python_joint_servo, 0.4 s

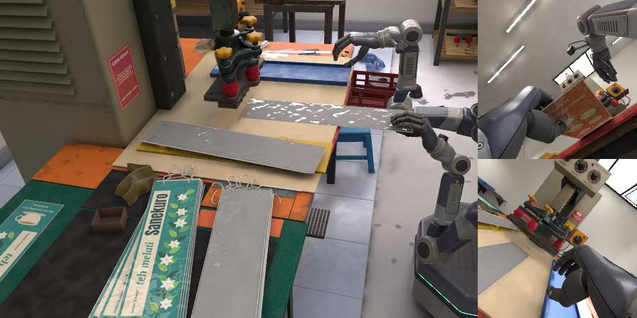R joints 1 101 -1 76 11 -100 0, 590 -160 881, 62 11 -78, 76 13 63, 30, tips 15 24 124, 21 69 125, 4 69 125, -12 70 122, -28 72 109. L joints -22 31 -39 133 -73 -58 32, 394 27 763, 100 3 5, 5 4 -100, 12, tips 15 -33 124, 21 -61 125, 4 -60 125, -12 -61 122, -28 -63 109. Torso joints 14. Base. Camera 422 1336 1580, 29 -75 -59, -95 -30 -9
right.servo_j([0.021, 1.757, -0.016, 1.329, 0.197, -1.754, 0.003])
right.gripper.move(0.030)
right.move_thumb(0.015, 0.024, 0.124)
right.move_index(0.021, 0.069, 0.125)
right.move_middle(0.004, 0.069, 0.125)
right.move_ring(-0.012, 0.070, 0.122)
right.move_little(-0.028, 0.072, 0.109)
left.servo_j([-0.378, 0.548, -0.680, 2.316, -1.283, -1.016, 0.552])
left.gripper.move(0.012)
left.move_thumb(0.015, -0.033, 0.124)
left.move_index(0.021, -0.061, 0.125)
left.move_middle(0.004, -0.060, 0.125)
left.move_ring(-0.012, -0.061, 0.122)
left.move_little(-0.028, -0.063, 0.109)
torso.move(0.014)
base.move(0.000, 0.000, 0.000)

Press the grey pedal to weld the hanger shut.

right.move_little(-0.028, 0.072, 0.110)
left.servo_j([-0.298, 0.508, -0.606, 2.452, -1.203, -1.048, 0.435])
left.move_thumb(0.015, -0.034, 0.124)
left.move_index(0.021, -0.060, 0.126)
left.move_middle(0.004, -0.060, 0.126)
